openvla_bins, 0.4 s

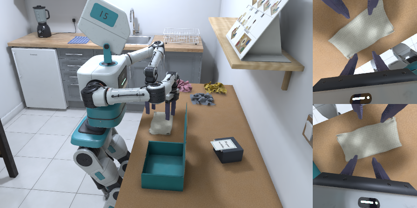R 86 73 1563, -1 88 47, 53 -39 75, 58. L -37 37 1630, 0 88 47, -52 40 -75, 58. Base. Camera 1673, 0 -88 -47

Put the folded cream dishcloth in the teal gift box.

133 127 143 128 85 105 115 133 140 118 126 85 106 115 128 128 128
